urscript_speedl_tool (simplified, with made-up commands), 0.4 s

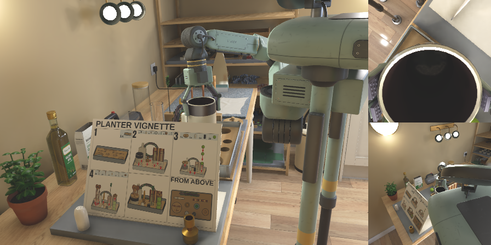R 36 358 1011, 5 99 -13, -93 0 -37, 98. Base. Camera 625, -3 37 93, 100 7 0

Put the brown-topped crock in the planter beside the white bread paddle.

speedl(in_tool([-0.043, -0.050, 0.171, -0.03, -0.01, 0.26]), a=5)
rq_move(72)
set_base([0.000, 0.000, 0.000])
